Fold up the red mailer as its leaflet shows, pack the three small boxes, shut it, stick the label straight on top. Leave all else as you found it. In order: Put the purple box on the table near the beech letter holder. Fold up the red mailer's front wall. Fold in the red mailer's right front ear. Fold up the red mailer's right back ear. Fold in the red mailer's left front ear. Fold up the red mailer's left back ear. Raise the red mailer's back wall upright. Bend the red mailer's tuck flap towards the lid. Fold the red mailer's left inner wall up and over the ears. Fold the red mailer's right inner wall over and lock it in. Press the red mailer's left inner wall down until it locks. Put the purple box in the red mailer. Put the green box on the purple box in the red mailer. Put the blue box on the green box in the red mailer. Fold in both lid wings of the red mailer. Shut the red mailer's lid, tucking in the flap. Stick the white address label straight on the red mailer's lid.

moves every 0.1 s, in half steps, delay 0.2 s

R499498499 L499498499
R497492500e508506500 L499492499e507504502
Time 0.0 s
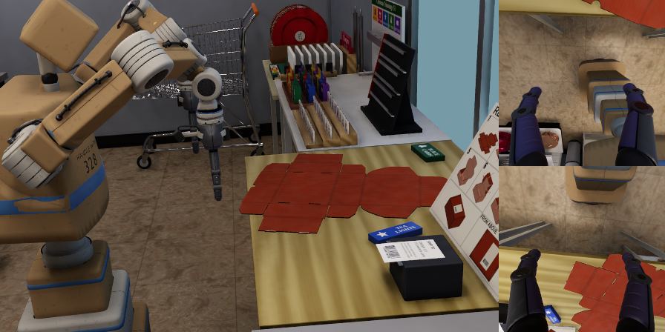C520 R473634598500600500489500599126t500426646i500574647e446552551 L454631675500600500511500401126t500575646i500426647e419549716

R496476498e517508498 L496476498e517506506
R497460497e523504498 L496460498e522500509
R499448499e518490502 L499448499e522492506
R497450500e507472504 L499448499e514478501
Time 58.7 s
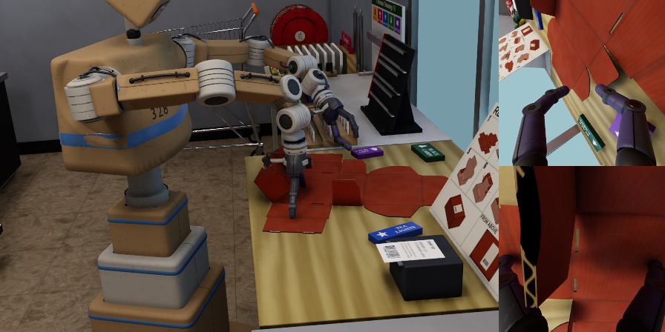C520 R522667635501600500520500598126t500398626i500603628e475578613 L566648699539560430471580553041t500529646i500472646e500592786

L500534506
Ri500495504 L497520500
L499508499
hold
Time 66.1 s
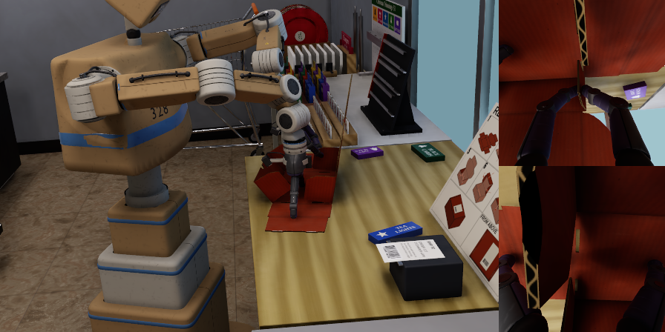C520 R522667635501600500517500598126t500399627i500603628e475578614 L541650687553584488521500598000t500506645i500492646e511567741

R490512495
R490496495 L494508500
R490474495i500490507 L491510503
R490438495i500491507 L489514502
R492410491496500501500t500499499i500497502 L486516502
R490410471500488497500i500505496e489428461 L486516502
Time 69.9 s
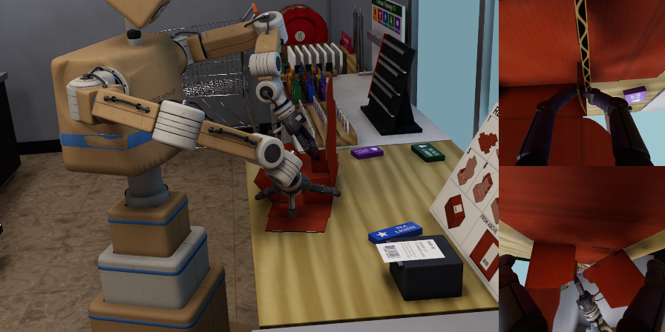C520 R522660630517563576402505517126t500399626i500603628e458588564 L539653687553584488521500598000t500505645i500492646e511568740

R500496533506500497500
R500496530
R498496521501500499500
R498496513
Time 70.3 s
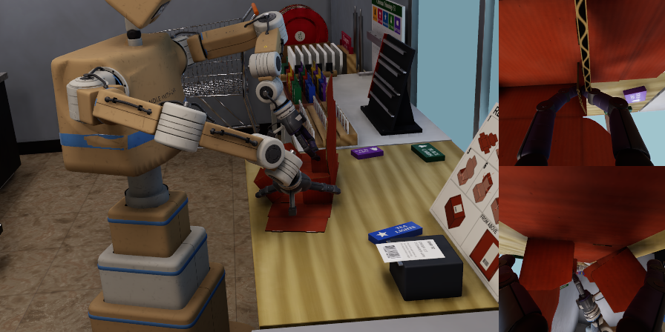C520 R522660635517561578402506517126t500399626i500603628e459589565 L539653687552584488521500598000t500505645i500492646e511568740

Ri500499501
hold
hold
R501496501503500500500t500512510
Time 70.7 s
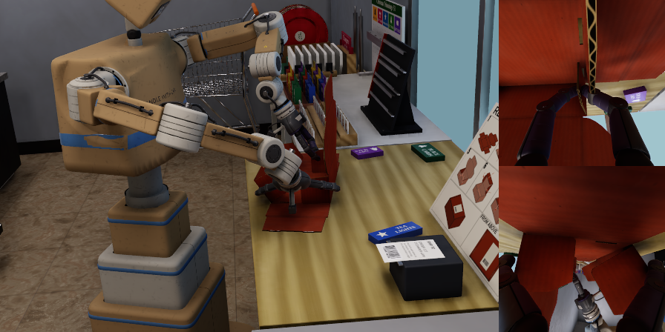C520 R522659637517560578402506517126t500399626i500604627e460590566 L539653687552584488521500598000t500505645i500492646e511568740

R504496499506500503500
R507494496508502506500t500512509
R509492495511502506500t500502501i500492506
R506492495510500505500i500490507
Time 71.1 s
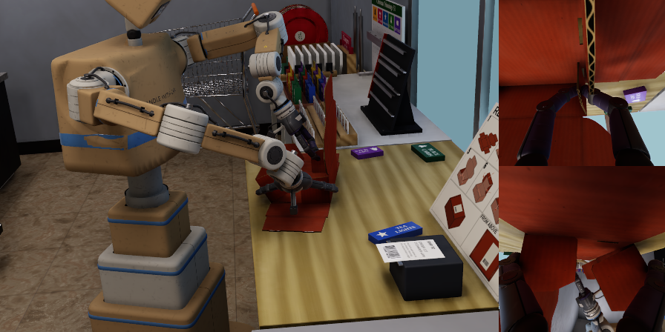C520 R523659636516558580402503517126t500409635i500603628e460591566 L539653687552584488521500598000t500505645i500492646e511568740

R504494496t500501501
Rt500503502i500494505
Rt500504502i500494504
Rt500503502i500494504
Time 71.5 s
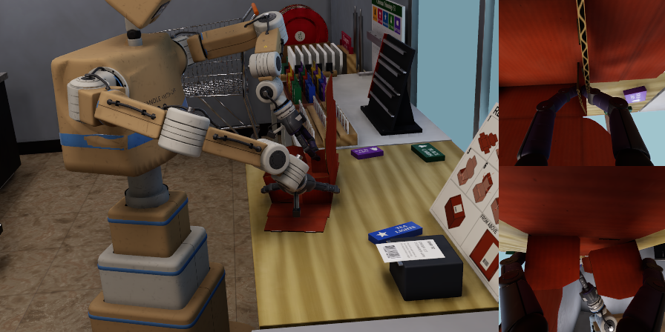C520 R524658635515554583401501517126t500411636i500597632e460592567 L539653687552584488521500598000t500505645i500492646e511568740

hold
Ri500495503
Rt500503501i500493504
Rt500504502i500491505
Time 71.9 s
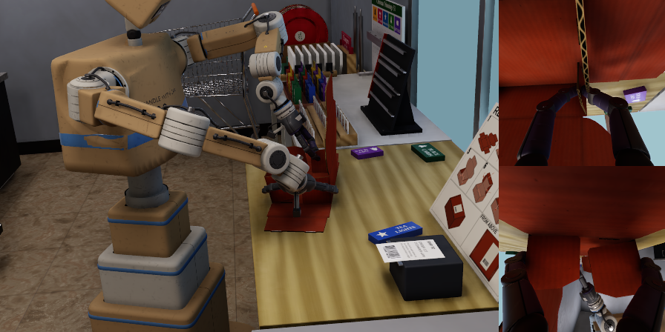C520 R524658635514554583401500517126t500413638i500595634e460592567 L539653687552584488521500598000t500505645i500492646e511568740

Rt500505503i500490506
Rt500505503i500490506
Rt500506503i500489506
Rt500509505i500485507
